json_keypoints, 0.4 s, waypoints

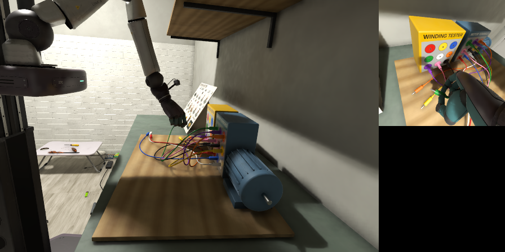R 515 239 906, 13 32 -94, 71 -69 -13, 0, tips 18 37 105, 19 56 108, 7 45 63, -10 43 55, -22 42 51. Base. Camera 557 -652 1154, 0 97 -26, 100 1 6
{"arm": {"points": [498.8, 201.1, 1018.6, 507.5, 245.9, 907.2, 521.6, 232.0, 904.5], "thumb": [18.1, 36.8, 105.3], "index": [18.6, 56.5, 107.5], "middle": [6.8, 44.8, 62.6], "ring": [-10.0, 43.4, 55.4], "little": [-22.1, 41.9, 50.5]}, "base": [0.0, 0.0, 0.000]}

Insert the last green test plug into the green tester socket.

{"arm": {"points": [527.6, 197.7, 1020.5, 551.8, 240.4, 910.5, 557.7, 221.7, 906.4], "thumb": [19.5, 49.1, 97.4], "index": [21.8, 41.8, 98.0], "middle": [6.8, 45.8, 60.6], "ring": [-10.0, 44.4, 54.3], "little": [-21.9, 42.5, 50.0]}}
